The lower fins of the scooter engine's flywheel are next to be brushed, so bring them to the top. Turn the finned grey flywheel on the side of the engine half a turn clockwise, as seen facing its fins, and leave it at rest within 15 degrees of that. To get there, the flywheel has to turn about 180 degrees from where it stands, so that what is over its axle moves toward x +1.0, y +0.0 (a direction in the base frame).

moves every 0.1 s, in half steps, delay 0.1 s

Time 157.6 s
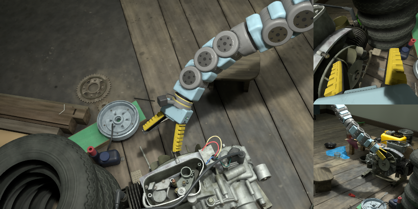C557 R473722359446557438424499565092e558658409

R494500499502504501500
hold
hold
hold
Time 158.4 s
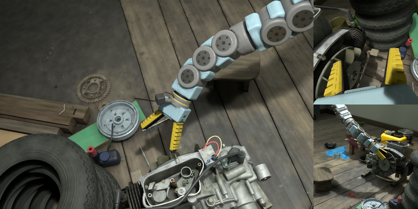C557 R471721361445558439425499566092e557658409

R499488563
R497484573
R494482580
R497486579
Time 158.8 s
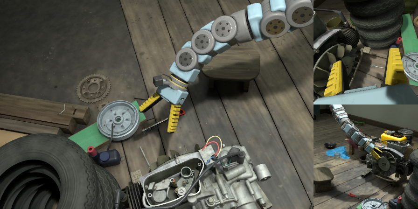C557 R470717379445558440425499567092e559659419

R497486568
R497488549
R499496523
R501500507
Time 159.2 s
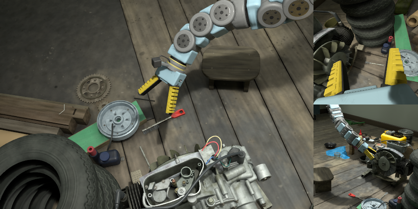C557 R470715390445558439425499566092e559658426

hold
hold
hold
hold
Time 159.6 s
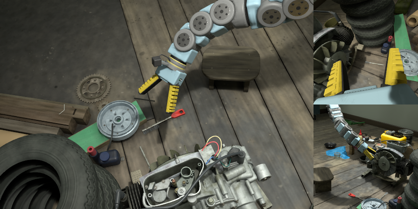C557 R470715390445558439425499566092e559658426

hold
hold
hold
hold
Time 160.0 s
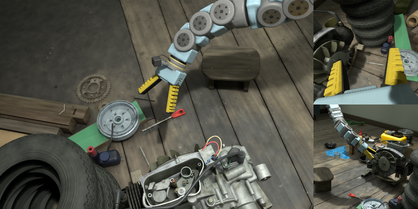C557 R470715390445558439425499566092e559658426

hold
hold
hold
hold
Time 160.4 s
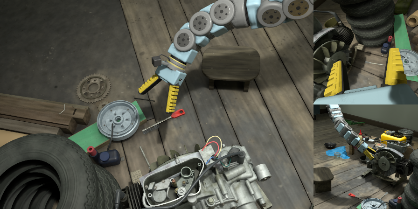C557 R470715390445558439425499566092e559658426

done
